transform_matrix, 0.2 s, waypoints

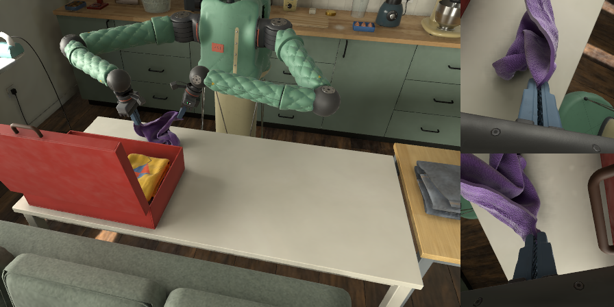R 657 -281 920, -15 12 -98, 98 -10 -16, 3. L 575 -116 922, 10 -45 -89, -98 -21 0, 3. Base. Camera 1757 355 1739, -76 -16 -64, -21 98 1
right matrix: 0.113 0.983 -0.147 0.657 0.988 -0.096 0.123 -0.281 0.107 -0.159 -0.981 0.920; gripper: 0.003
left matrix: 0.188 -0.977 0.101 0.575 -0.865 -0.213 -0.454 -0.116 0.466 -0.002 -0.885 0.922; gripper: 0.003
base: 0.000 0.000 0.000

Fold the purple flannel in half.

right matrix: 0.099 0.991 -0.093 0.651 0.980 -0.081 0.184 -0.283 0.175 -0.110 -0.978 0.957; gripper: 0.000
left matrix: 0.161 -0.984 0.077 0.582 -0.903 -0.179 -0.391 -0.102 0.399 -0.006 -0.917 0.960; gripper: 0.000
